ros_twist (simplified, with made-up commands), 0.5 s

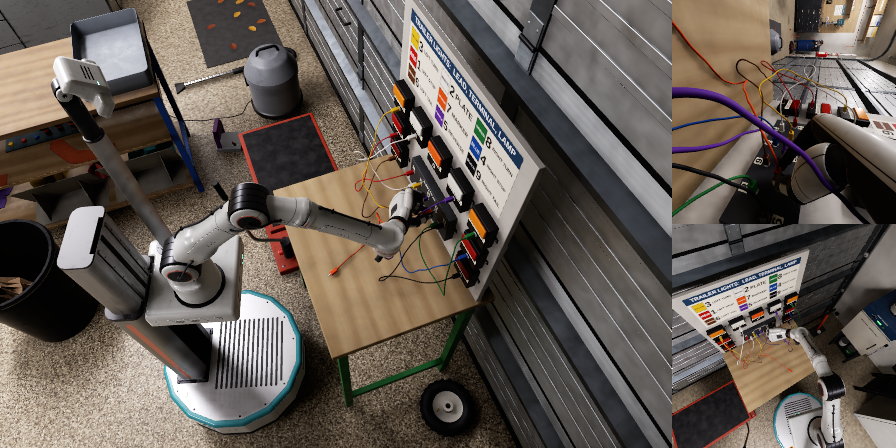R 823 182 183, 79 25 -55, -30 95 0, 0, tips 21 53 177, 23 82 179, 9 64 88, -14 61 79, -31 59 72. Base. Camera 557 -707 1564, -2 53 -85, 100 -5 -5

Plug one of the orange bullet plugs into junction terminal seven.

twist: {linear: {x: 0.012, y: 0.002, z: 0.000}, angular: {x: 0.00, y: 0.00, z: -0.01}}
gripper: {position: 0.000}
thumb: {thumb_x: 0.000, thumb_y: 0.000, thumb_z: 0.000}
index: {index_x: 0.000, index_y: 0.000, index_z: 0.000}
middle: {middle_x: 0.000, middle_y: 0.000, middle_z: 0.000}
ring: {ring_x: 0.000, ring_y: 0.000, ring_z: 0.000}
little: {little_x: 0.000, little_y: 0.000, little_z: 0.000}
cmd_vel: {linear: {x: 0.000, y: 0.000}, angular: {z: 0.000}}
